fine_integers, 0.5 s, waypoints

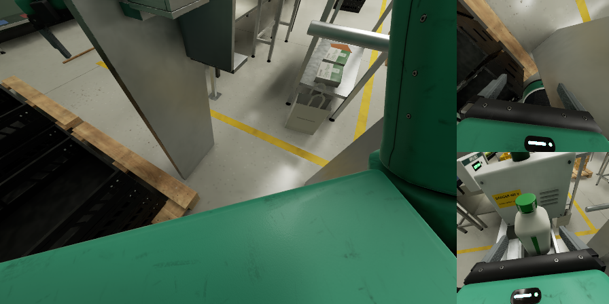R 599 36 1144, 64 -61 -47, -70 -71 -2, 110. L 719 283 885, -3 -8 -100, -6 -99 9, 110. Camera 122 -15 1111, 51 -13 -85, -24 -97 0
59879,3578,114431,22266,-9220,13486,10966,71902,28321,88460,30547,-934,-494,11000

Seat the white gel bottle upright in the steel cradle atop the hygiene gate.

55734,7711,117431,22259,-9061,13577,11000,71917,28311,88434,30601,-777,-584,11000
